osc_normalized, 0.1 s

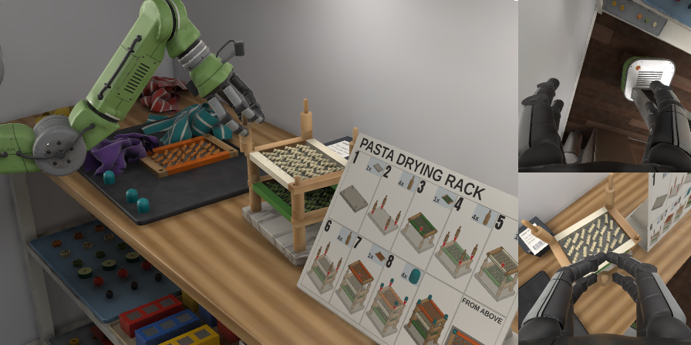R 431 -541 252, 28 -54 -79, -89 -46 0, 0, tips 18 -4 146, 18 9 146, -18 18 147, -18 -18 146. L 246 437 68, 0 0 -100, 0 -100 0, 126, tips 18 74 147, 18 -74 147, -18 -74 147, -18 74 147. Base. Camera -744 -1438 803, 73 55 -41, 58 -81 -5

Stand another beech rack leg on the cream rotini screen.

[-0.029, -0.145, -0.004, 0.000, 0.000, 0.000, 1.00, 0.000, 0.000, 0.000, 0.000, 0.000, 0.000, 0.000, 0.000, 0.000, 0.000, 0.000, 0.000, 0.000, -0.002, 0.001, 0.000, 0.000, 0.000, -1.00, 0.000, 0.000, 0.000, 0.000, 0.000, 0.000, 0.000, 0.000, 0.000, 0.000, 0.000, 0.000, 0.000, 0.000, 0.000]
